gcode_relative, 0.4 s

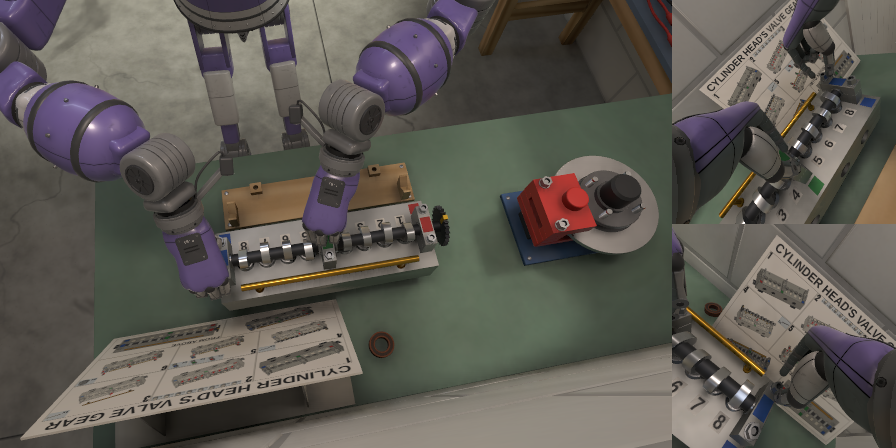R 635 -76 163, 0 0 -100, 99 14 0, 12, tips 10 26 125, 15 63 126, 7 43 74, -10 40 66. L 579 94 164, 0 0 -100, -90 44 0, 11, tips 21 -27 125, 15 -63 125, 6 -43 74, -10 -40 66. Base. Camera 843 52 868, -35 9 -93, 19 98 3

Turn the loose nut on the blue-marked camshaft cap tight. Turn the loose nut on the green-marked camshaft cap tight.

T1 G91 G1 X-22.7 Y-4.0 Z0.1 A0.1 B0.1 C0.0 S7.7
T2 G91 G1 X-20.8 Y9.1 Z-0.3 A0.0 B0.0 C0.0 S8.3
M100 (base) 0.0 0.3 0.0
